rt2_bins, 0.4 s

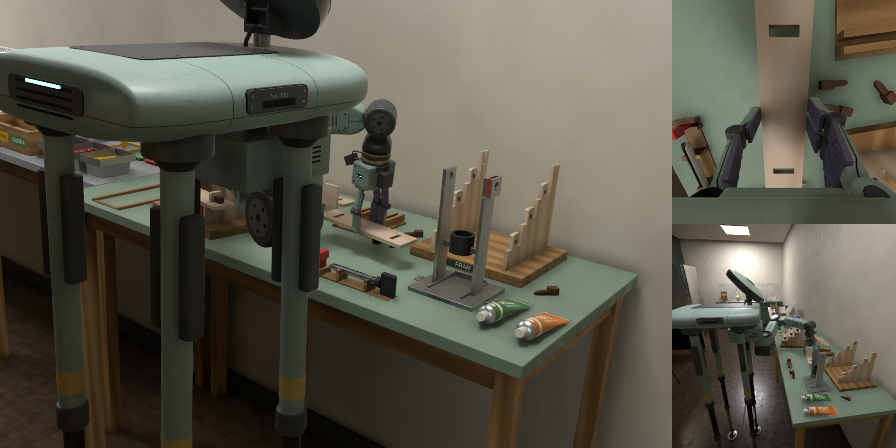R 585 66 80, 9 13 -99, 99 -15 7, 57. Base. Camera -752 -865 594, 76 58 -31, 62 -78 6

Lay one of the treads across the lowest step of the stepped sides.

0 167 78 162 116 92 136 154 128 128 128
